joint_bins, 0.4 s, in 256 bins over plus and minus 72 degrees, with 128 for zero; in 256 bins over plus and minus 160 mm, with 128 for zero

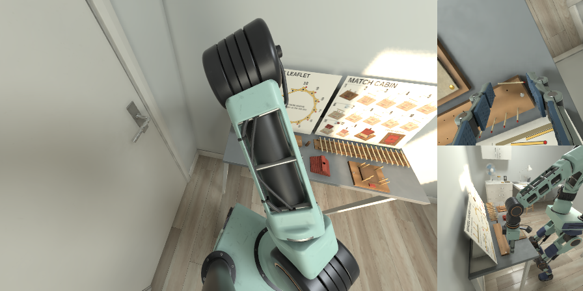R joints -62 46 -39 95 30 53 11, 464 279 57, 0 -8 -100, -2 100 -8, 54. Torso joints 327. Camera -18 168 649, 48 26 -84, 47 -88 0

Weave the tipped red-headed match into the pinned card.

131 129 130 133 136 121 133 99 128
